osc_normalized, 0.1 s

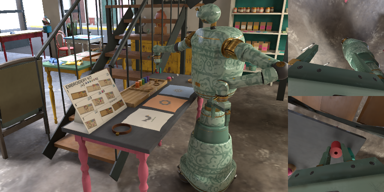R 103 -803 883, 0 1 -100, -27 -96 -1, 31. L 259 401 891, 0 0 -100, 0 -100 0, 110. Base. Camera 1123 1454 1520, -34 -88 -35, -93 37 -2

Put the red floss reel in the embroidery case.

[0.006, 0.008, 0.104, 0.000, 0.000, 0.000, 0.47, 0.000, 0.000, 0.000, 0.000, 0.000, 0.000, -1.00, 0.000, 0.000, 0.000]
